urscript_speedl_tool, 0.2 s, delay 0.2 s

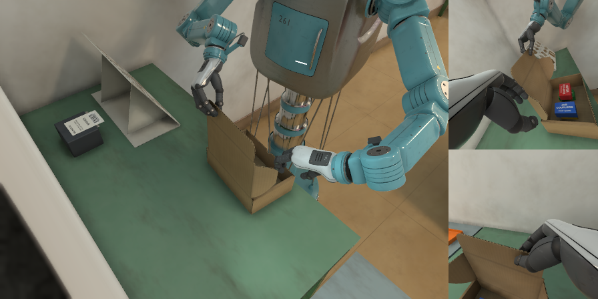R -11 570 656, 36 76 -54, -83 -1 -56, 0, tips 14 41 124, 18 52 124, 3 53 125. L 179 605 484, -16 93 32, 91 27 -32, 39, tips 16 -20 124, 21 -74 126, 4 -74 126. Base. Camera 849, 1 74 67, 100 -2 0

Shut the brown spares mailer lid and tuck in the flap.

speedl(in_tool([-0.002, -0.043, -0.002, -0.64, 0.01, -0.36]), a=5) # right
rq_move(255) # right
set_thumb([0.000, 0.000, 0.000]) # right
set_index([0.000, 0.000, 0.000]) # right
set_middle([0.000, 0.000, 0.000]) # right
speedl(in_tool([0.000, 0.000, 0.000, 0.00, 0.00, 0.00]), a=5) # left
rq_move(151) # left
set_thumb([0.000, 0.000, 0.000]) # left
set_index([0.000, 0.000, 0.000]) # left
set_middle([0.000, 0.000, 0.000]) # left
set_base([0.000, 0.000, 0.00])
